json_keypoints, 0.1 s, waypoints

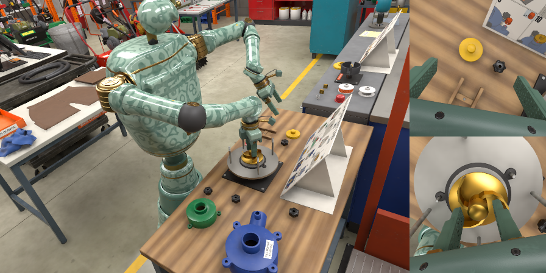R 406 60 963, -1 0 -100, 76 -65 -1, 42. L 399 344 1021, 50 14 -86, 28 -96 0, 110. Base. Camera 864 -778 1717, -53 63 -57, 82 56 -13
{"right": {"points": [406.4, 59.9, 1083.2, 381.9, 80.4, 963.4, 429.4, 40.1, 963.0]}, "left": {"points": [339.1, 327.2, 1124.0, 417.1, 281.9, 1021.6, 380.6, 406.6, 1021.1]}, "base": [0.0, 0.0, 0.000]}

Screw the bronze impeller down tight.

{"right": {"points": [406.6, 61.1, 1083.2, 374.8, 59.6, 963.4, 437.1, 62.0, 963.1]}, "left": {"points": [338.6, 327.3, 1124.5, 416.0, 281.5, 1021.9, 380.9, 406.6, 1021.8]}, "base": [-0.2, 0.7, 0.001]}
